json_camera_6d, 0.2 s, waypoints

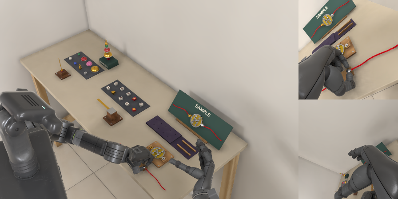R 117 165 1114, -63 -62 46, 77 -42 48, 96, tips 15 -12 123, 21 106 124, 4 106 125, -13 107 122, -28 104 102. L -19 285 1494, 10 69 71, -76 52 -39, 5, tips 18 -31 106, 18 -60 108, 6 -44 74, -10 -40 66, -22 -39 60. Camera 1228, -4 -73 -68
{"right": {"position": [0.117, 0.165, 1.114], "rotation": [0.109, -0.658, -0.745, 0.766, -0.422, 0.485], "gripper": 0.096, "thumb": [0.015, -0.012, 0.123], "index": [0.021, 0.106, 0.124], "middle": [0.004, 0.106, 0.125], "ring": [-0.013, 0.107, 0.122], "little": [-0.028, 0.104, 0.102]}, "left": {"position": [-0.019, 0.285, 1.494], "rotation": [0.642, 0.501, -0.581, -0.760, 0.517, -0.394], "gripper": 0.005, "thumb": [0.018, -0.031, 0.106], "index": [0.018, -0.060, 0.108], "middle": [0.006, -0.044, 0.074], "ring": [-0.010, -0.040, 0.066], "little": [-0.022, -0.039, 0.060]}}

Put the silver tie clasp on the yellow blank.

{"right": {"position": [0.117, 0.165, 1.114], "rotation": [0.108, -0.658, -0.745, 0.766, -0.423, 0.484], "gripper": 0.096, "thumb": [0.015, -0.012, 0.123], "index": [0.021, 0.106, 0.124], "middle": [0.004, 0.106, 0.125], "ring": [-0.013, 0.107, 0.122], "little": [-0.028, 0.104, 0.102]}, "left": {"position": [-0.019, 0.285, 1.494], "rotation": [0.642, 0.501, -0.581, -0.760, 0.518, -0.393], "gripper": 0.000, "thumb": [0.018, -0.035, 0.106], "index": [0.019, -0.055, 0.108], "middle": [0.006, -0.044, 0.075], "ring": [-0.010, -0.040, 0.067], "little": [-0.021, -0.039, 0.060]}}
